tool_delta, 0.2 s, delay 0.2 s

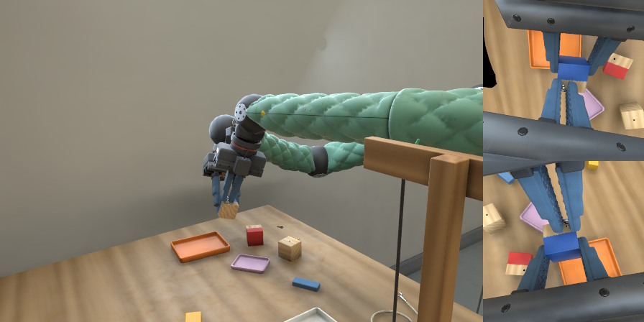R -53 345 896, 0 74 -67, -90 -29 -32, 39. L -46 318 866, -33 94 8, 93 32 18, 8. Camera 467, -1 26 97, 100 5 0

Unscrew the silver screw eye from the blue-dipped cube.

R500498500494500506490 L500500500501499393492
